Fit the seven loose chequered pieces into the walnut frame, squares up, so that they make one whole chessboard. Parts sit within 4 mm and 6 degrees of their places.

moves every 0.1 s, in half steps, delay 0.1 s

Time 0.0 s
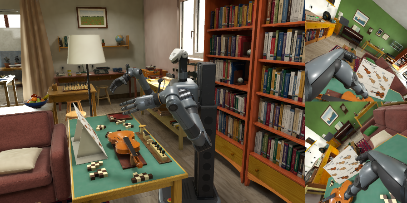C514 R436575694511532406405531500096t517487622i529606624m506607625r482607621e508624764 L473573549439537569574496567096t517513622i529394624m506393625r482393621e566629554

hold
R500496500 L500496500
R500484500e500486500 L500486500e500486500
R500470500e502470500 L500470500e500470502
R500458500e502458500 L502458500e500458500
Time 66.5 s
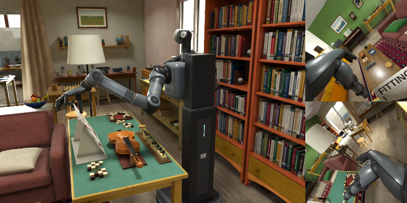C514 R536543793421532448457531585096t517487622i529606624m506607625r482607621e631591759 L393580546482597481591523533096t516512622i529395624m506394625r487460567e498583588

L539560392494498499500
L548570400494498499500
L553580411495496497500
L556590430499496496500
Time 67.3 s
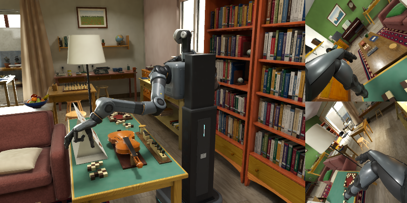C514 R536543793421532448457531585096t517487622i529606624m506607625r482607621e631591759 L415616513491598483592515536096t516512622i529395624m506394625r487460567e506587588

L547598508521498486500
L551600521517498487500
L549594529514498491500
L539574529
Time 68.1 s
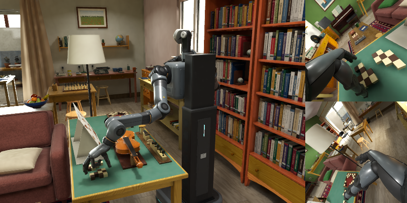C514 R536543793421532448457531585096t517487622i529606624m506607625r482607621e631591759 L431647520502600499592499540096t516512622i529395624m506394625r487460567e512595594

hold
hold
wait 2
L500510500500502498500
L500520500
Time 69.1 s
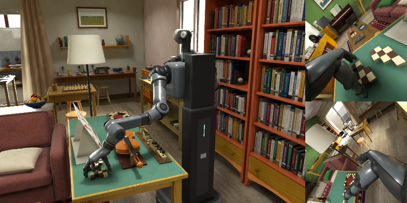C514 R536543793421532448457531585096t517487622i529606624m506607625r482607621e631591759 L431653520503600499592498539096t516512622i529395624m506394625r487460567e511596595

hold
hold
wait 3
Lt500489502i499505501m500505500
Li499511501m500510500
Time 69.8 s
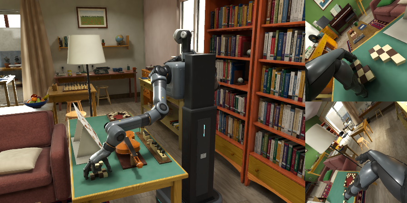C514 R536543793421532448457531585096t517487622i529606624m506607625r482607621e631591759 L431654520503600499592498539096t516512622i529395624m506394625r487460567e511596595

Li499512500m500511500
Lt500495500i500503500m500509500
Lt500501500i500497500m500504500
Lt500498501i500502501m500500499
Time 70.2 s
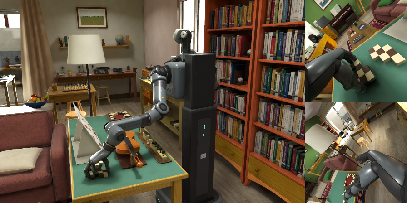C514 R536543793421532448457531585096t517487622i529606624m506607625r482607621e631591759 L431654520503600499592498539081t517503624i528405625m506406625r487460567e511596595

Lt500491502i499507501m500503500r500500498
Lt501484502i499510501m500506500r500500497
L500492500t501483501i499509500m500507500r500500497
L500476500m500507500r500500497
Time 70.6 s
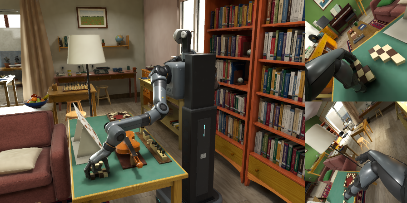C514 R536543793421532448457531585096t517487622i529606624m506607625r482607621e631591759 L431654520503600499592498539079t516502624i528406625m506406625r487460565e511596595

L498452500t501485501r500500497
L498428500r500500497e508488491
L494404501r500500497e507482485
L485382503e505472478
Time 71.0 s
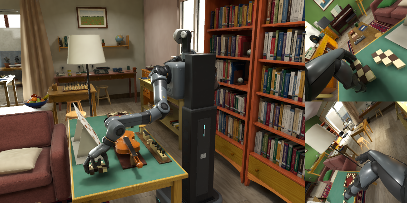C514 R536543793421533448457531585096t517487622i529606624m506607625r482607621e631591759 L431644520503600499592498539078t516501624i528406625m506406625r487460561e512594594

L476372509r500499497
L466370515500502500500
L460376524e470470479
L456380534r500499499e458478487
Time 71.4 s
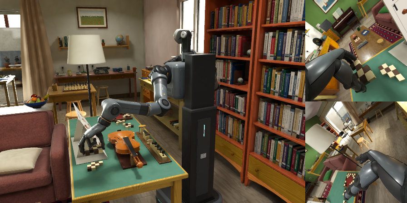C514 R536543793421532448457531585096t517487622i529606624m506607625r482607621e631591759 L425615522503600498592498539078t516501624i528406625m506406625r487459558e510586588

L451386547e458476487
L448394561500502500500e462474488
L450404573e449490500
L451416588e447498507
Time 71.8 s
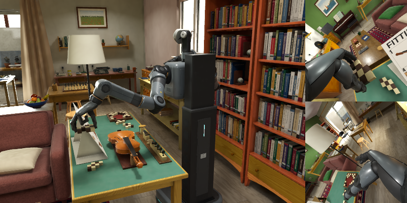C514 R536543793421533448457531585096t517487622i529606624m506607625r482607621e631591759 L416594531502600498592498538078t516501624i528406625m506406625r487458557e504582586

L452430600
L454442611502502500500
L461454619
L464464623e474498505
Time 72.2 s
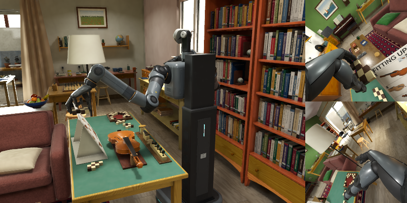C514 R536543793421533448458531585096t517487622i529606624m506607625r482607621e631591759 L405578552502600498593499538078t516501624i528406625m506406625r487458557e494582588

L469476626e479498504
L475486630e476504509
L479494630
L482500633500502500500
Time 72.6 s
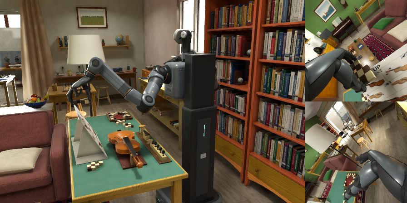C514 R536543793421533448457531585096t517487622i529606624m506607625r482607621e631591759 L399572580501600498593499538078t516501624i528406625m506406625r487458557e489582589

L487506632
L488508634502502500500e475486503
L493514631e478476497
L497520632e468482506
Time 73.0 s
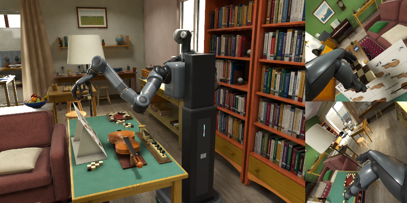C514 R536543793421533448458531585096t517487622i529606624m506607625r482607621e631591759 L395573609501600498593500537078t516501624i528406625m506406625r487458557e482582592

L499522633e459482512
L499524633e455468509
L501528631e453456509
L506532630502502500500e447464520
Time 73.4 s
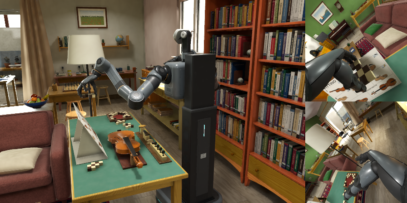C514 R536543793421533448458531585096t517487622i529606624m506607625r482607621e631591759 L395577637501600498593500537078t516501624i528406625m506406625r487458557e474577593

L510534629e441456527
L510536629e439446530
L510538627e433448545
L514542628502502498500e433454557
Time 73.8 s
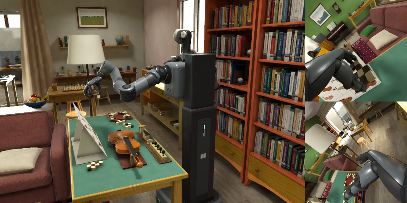C514 R536543793421533448458531585096t517487622i529606624m506607625r482607621e631591759 L396585665500600498593501536078t516501624i528406625m506406625r487458557e462566599

L516544628
L517544622
L518540610e447444579
L515532585502502500500e462450564
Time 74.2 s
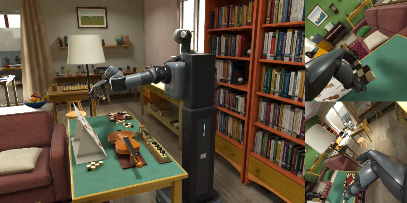C514 R536543793421533448458531585096t517487622i529606624m506607625r482607621e631591759 L400595692500600497593501536078t516501624i528406625m506406625r487458557e447555613

L510526568e473456560
L510524559502502498500e477472552
Re500498498 L509526563502500498500e476526556
L513538582
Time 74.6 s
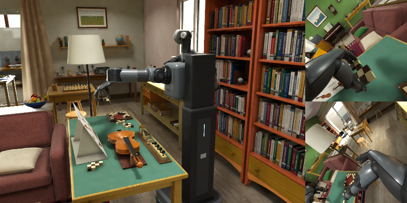C514 R536543793421533448458531585096t517487622i529606623m506607625r482607621e631591759 L402601707499600497594502535078t516501624i528406625m506406625r487458557e440545627

L520552598
L526558612
L530562612500502500500
L532570611
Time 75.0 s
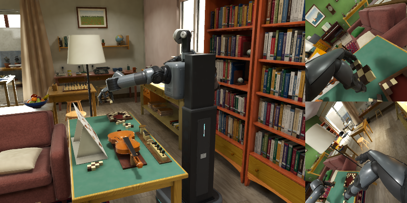C514 R536543793421533448457531585096t517487622i529606623m506607625r482607621e631591759 L407613730500600497594501535078t516501624i528406625m506406625r487458557e437568652

L532576603502502500500
L528584590
L526586573502502500500
L515570544
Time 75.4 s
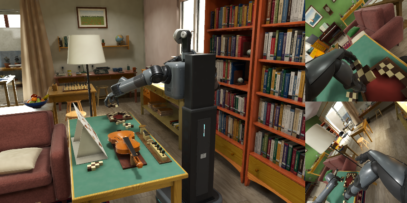C514 R536543793421533448458531585096t517487622i529606624m506607625r482607621e631591759 L413628749500600497594501534078t516501624i528406625m506406625r487458557e441578668

L508552520
L502530502e503506505
L499514496
hold
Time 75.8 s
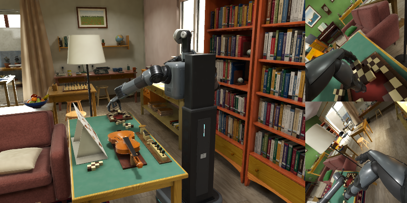C514 R536543793421533448458531585096t517487622i529606624m506607625r482607621e631591759 L415639756499600497594502533078t516501624i528406625m506406625r487458557e445582675

Lt501486501r500499500
hold
hold
hold
L496508499500500498500
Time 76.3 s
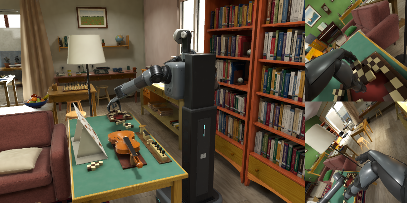C514 R536543793421532448457531585096t517487622i529606623m506607625r482607621e631591759 L415640755499600498594501533078t516501624i528407625m506406625r486457557e444582674

L492518500501498496500
L494524501
L498524500500500498500
L500518500
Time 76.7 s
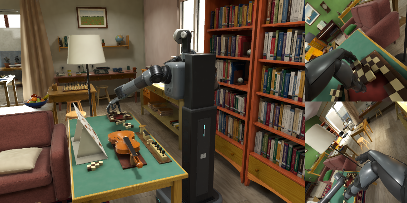C514 R536543793421533448457531585096t517487622i529606623m506607625r482607621e631591759 L414644756501600498594499534078t516501624i528407625m506406625r486457557e445583675

L500510500
L500504500
hold
hold
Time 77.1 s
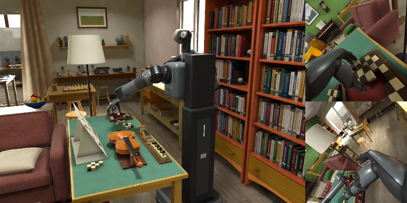C514 R536543793421532448457531585096t517487622i529606624m506607625r482607621e631591759 L414646756502600498594499534078t516501624i528407625m506406625r486457557e446584675

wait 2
L500502500498500500500
L500506500
L500508500
L500508500
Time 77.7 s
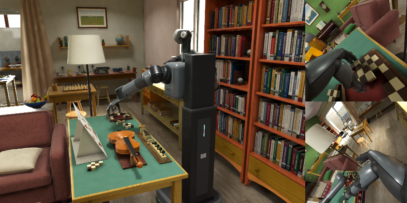C514 R536543793421532448457531585096t517487622i529606623m506607625r482607621e631591759 L414647756502600497594499534078t516501624i528407625m506406625r486457557e446584676

hold
hold
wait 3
L500504500
L500508500
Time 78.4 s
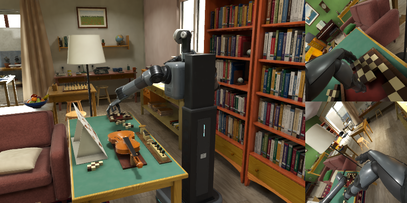C514 R536543793421532448457531585096t517487622i529606623m506607625r482607621e631591759 L414648756502600497594499534078t516501624i528407625m506406625r486457557e446585676

L498508498
L496502497
L496500499
L498500500
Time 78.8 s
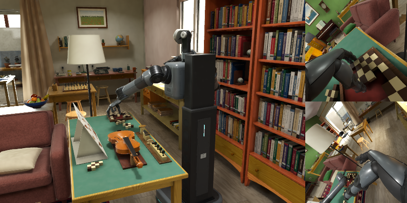C514 R536543793421532448457531585096t517487622i529606624m506607625r482607621e631591759 L413649755502600497594499534078t516501624i528407625m506406625r486457557e446585676

hold
hold
L500500500
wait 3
Lt500493501i500505501m500503500
Lt500501500i500501500m500501500
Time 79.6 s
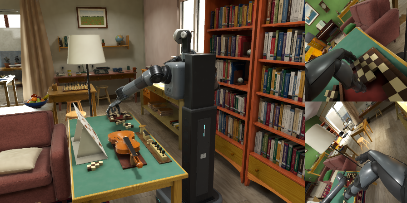C514 R536543793421532448457531585096t517487622i529606624m506607625r482607621e631591759 L413650755502600497594499534078t516501624i528407625m506406625r486457557e447585676

Li500499500m500499500
Lt500501500i500498500m500498500
Lt500501500i500497500m500497500
Lt500502500i500497500m500497500
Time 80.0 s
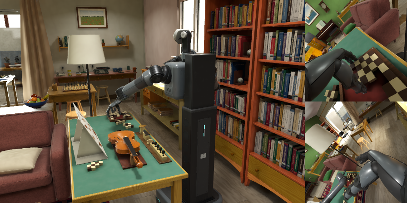C514 R536543793421532448457531585096t517487622i529606623m506607625r482607621e631591759 L413649755502600497594499534083t516504624i528404625m506404625r486457557e447585676

Li500496500m500495500r500501503
Lt501502500r500501505
Li500498500r500501505
Lr500501505
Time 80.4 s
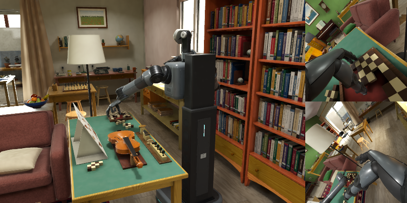C514 R536543793421532448457531585096t517487622i529606624m506607625r482607621e631591759 L413649755502600497594499534090t516507624i528400625m506400625r487458561e447585676

Lr500501505
Lr500501504
hold
hold
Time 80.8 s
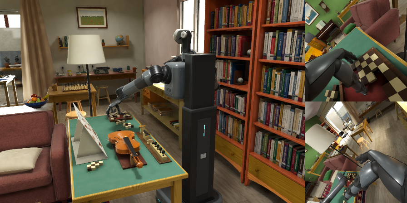C514 R536543793421532448457531585096t517487622i529606624m506607625r482607621e631591759 L413649755502600497594499534091t517507624i529399625m506399625r487460566e447585676

L500490500
L498482500
L493484494497500504500
L486492489496500507500
L471494482498500512500
